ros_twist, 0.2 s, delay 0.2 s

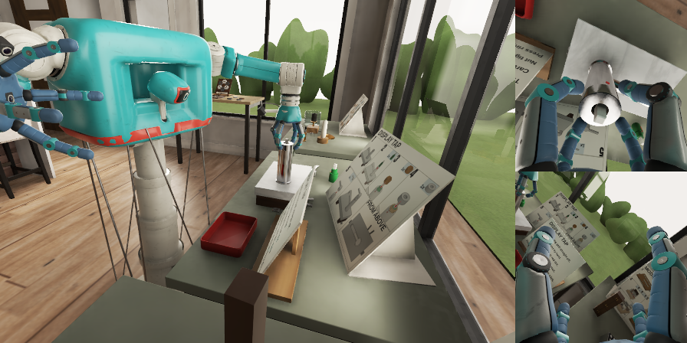R 355 -340 381, 70 71 -7, 71 -70 -4, 126, tips 0 -73 123, 72 0 123, 0 72 123, -72 0 123. L 400 235 206, 0 1 -100, -100 10 0, 57, tips 0 36 123, 35 0 123, 0 -35 123, -35 0 123. Base. Camera 754 -510 439, -49 79 -38, 84 54 4

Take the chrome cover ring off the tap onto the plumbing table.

right_twist: {linear: {x: 0.000, y: 0.000, z: 0.000}, angular: {x: 0.00, y: 0.00, z: 0.00}}
right_gripper: {position: 0.126}
right_thumb: {thumb_x: 0.000, thumb_y: 0.000, thumb_z: 0.000}
right_index: {index_x: 0.000, index_y: 0.000, index_z: 0.000}
right_middle: {middle_x: 0.000, middle_y: 0.000, middle_z: 0.000}
right_ring: {ring_x: 0.000, ring_y: 0.000, ring_z: 0.000}
left_twist: {linear: {x: 0.000, y: 0.000, z: 0.000}, angular: {x: 0.00, y: 0.00, z: 0.00}}
left_gripper: {position: 0.046}
left_thumb: {thumb_x: 0.000, thumb_y: -0.012, thumb_z: 0.000}
left_index: {index_x: -0.010, index_y: 0.000, index_z: 0.000}
left_middle: {middle_x: 0.000, middle_y: 0.008, middle_z: 0.000}
left_ring: {ring_x: 0.008, ring_y: 0.000, ring_z: 0.000}
cmd_vel: {linear: {x: 0.000, y: 0.000}, angular: {z: 0.00}}
